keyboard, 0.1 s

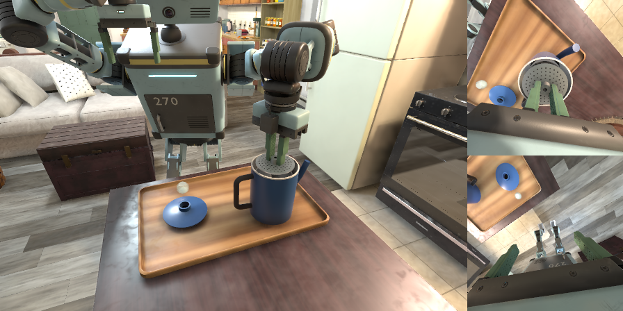R -263 111 680, 0 100 0, -100 0 1, 110. L 95 292 472, 0 100 0, 70 0 -72, 19. Base. Camera 1358, 0 52 85, 100 0 0

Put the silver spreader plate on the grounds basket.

L> f3 x18
